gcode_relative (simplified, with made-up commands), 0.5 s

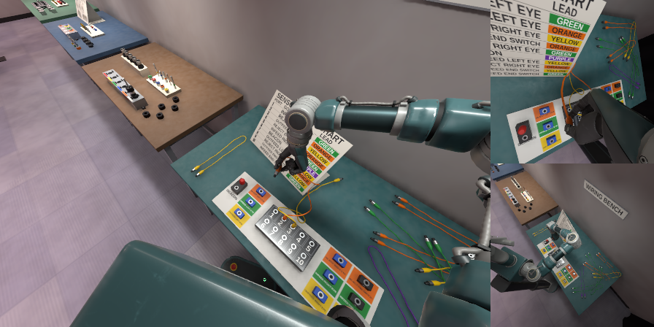R 450 7 240, -25 50 -83, 14 -83 -54, 2, tips 14 35 124, 17 60 126, 7 45 62, -10 43 56, -22 42 51. Base. Head 19 56. Camera 121 20 729, 52 18 -83, 33 -94 0

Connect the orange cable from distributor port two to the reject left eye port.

G91 G1 X10.9 Y42.8 Z-2.2 A7.7 B-12.2 C19.3 S0.0
M100 (thumb) -0.3 2.9 -1.3
M100 (index) -0.3 -2.9 -1.2
